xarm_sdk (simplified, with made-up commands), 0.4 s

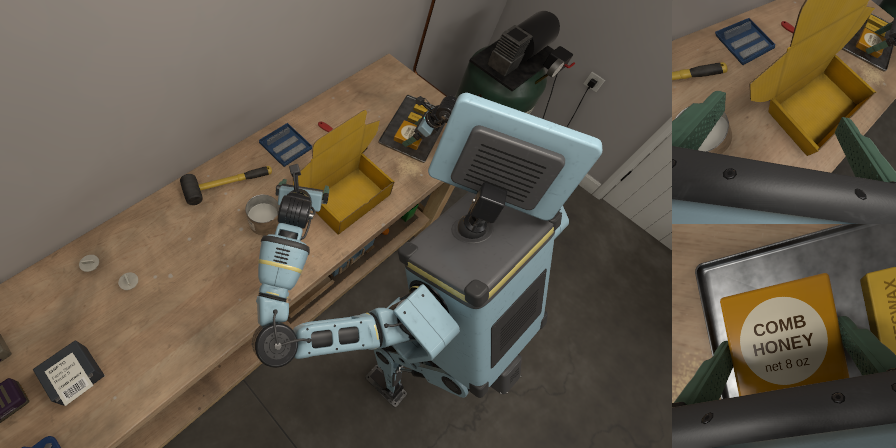R 580 -406 913, 43 17 -89, 35 -94 -1, 100. L 518 195 1177, 51 -61 -61, -77 -64 0, 110. Base. Camera -28 681 2234, 33 -38 -86, -67 -74 7
right.set_servo_cartesian([579.6, -406.0, 913.3, -179.6, -27.6, 20.0])
right.set_gripper_position(771)
left.set_servo_cartesian([517.5, 195.0, 1177.0, -179.7, -52.2, -50.5])
left.set_gripper_position(850)
base.move(0.0, 0.0, 0.0)

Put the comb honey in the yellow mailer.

right.set_servo_cartesian([565.8, -370.4, 971.8, -179.6, -28.2, 17.7])
right.set_gripper_position(740)
left.set_servo_cartesian([517.2, 195.0, 1177.2, -179.7, -52.2, -50.6])
